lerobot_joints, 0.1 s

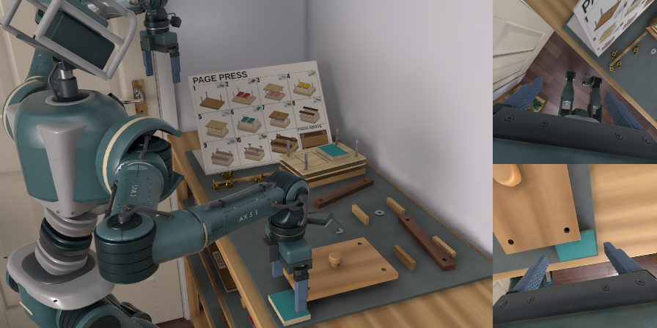R joints 86 136 -89 130 90 -87 22, 138 -509 62, 0 -1 -100, -46 -89 1, 100. L joints 138 37 -106 99 -50 98 -120, 389 150 310, 0 0 -100, 0 -100 0, 110. Torso joints 367. Base. Camera -485 -1026 708, 64 63 -43, 69 -72 -4
{"right_j1.pos": 86.4, "right_j2.pos": 136.0, "right_j3.pos": -89.3, "right_j4.pos": 130.5, "right_j5.pos": 90.3, "right_j6.pos": -86.7, "right_j7.pos": 21.8, "right_grip.pos": 91, "left_j1.pos": 138.3, "left_j2.pos": 36.5, "left_j3.pos": -106.1, "left_j4.pos": 99.3, "left_j5.pos": -50.5, "left_j6.pos": 98.1, "left_j7.pos": -119.9, "left_grip.pos": 100, "t1.pos": 367.1, "forward.pos": 0.0, "left.pos": 0.0, "turn_left.pos": 0.0}

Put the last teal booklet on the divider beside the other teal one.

{"right_j1.pos": 85.9, "right_j2.pos": 135.5, "right_j3.pos": -94.1, "right_j4.pos": 130.0, "right_j5.pos": 87.3, "right_j6.pos": -82.7, "right_j7.pos": 21.9, "right_grip.pos": 91, "left_j1.pos": 138.2, "left_j2.pos": 36.5, "left_j3.pos": -106.1, "left_j4.pos": 99.3, "left_j5.pos": -50.5, "left_j6.pos": 98.1, "left_j7.pos": -120.0, "left_grip.pos": 100, "t1.pos": 367.1, "forward.pos": -0.1, "left.pos": 0.1, "turn_left.pos": 0.0}
